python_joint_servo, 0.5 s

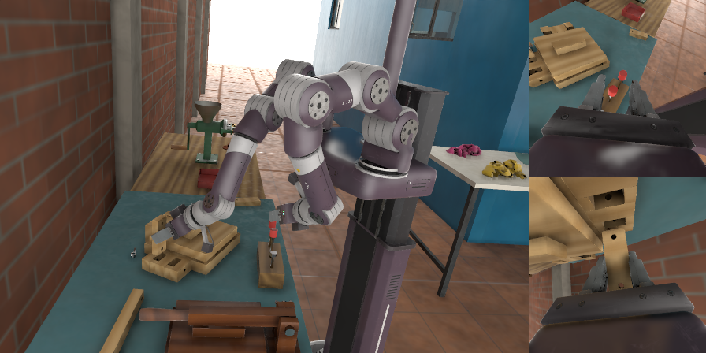R joints -34 67 44 40 103 -51 -39, 555 -62 110, 55 -54 -64, 69 72 -2, 39. L joints 15 54 33 125 -81 -59 143, 246 45 200, 6 -86 -51, -100 -8 1, 44. Torso joints 874. Base. Camera 687 936 683, -37 -86 -35, -93 35 10
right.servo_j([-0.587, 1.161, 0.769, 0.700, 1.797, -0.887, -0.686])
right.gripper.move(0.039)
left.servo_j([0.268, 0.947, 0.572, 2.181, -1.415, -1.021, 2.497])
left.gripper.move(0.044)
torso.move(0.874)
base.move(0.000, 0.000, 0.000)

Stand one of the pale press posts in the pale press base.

right.servo_j([-0.596, 1.213, 0.751, 0.668, 1.796, -0.881, -0.664])
right.gripper.move(0.029)
